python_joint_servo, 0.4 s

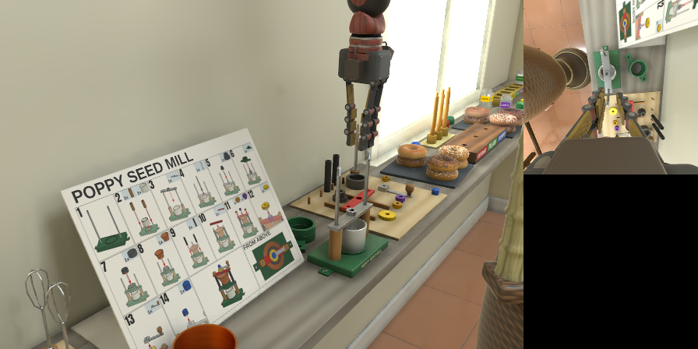R joints -55 -3 24 105 1 54 -87, 296 390 258, -1 1 -100, 62 78 0, 23. Torso joints 245. Base. Camera -708 540 564, 93 5 -36, 5 -100 -1
arm.servo_j([-0.964, -0.048, 0.412, 1.829, 0.011, 0.944, -1.512])
arm.gripper.move(0.023)
torso.move(0.245)
base.move(0.000, 0.000, 0.000)

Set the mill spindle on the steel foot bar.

arm.servo_j([-0.805, 0.042, 0.369, 1.700, 0.030, 1.026, -1.500])
arm.gripper.move(0.024)
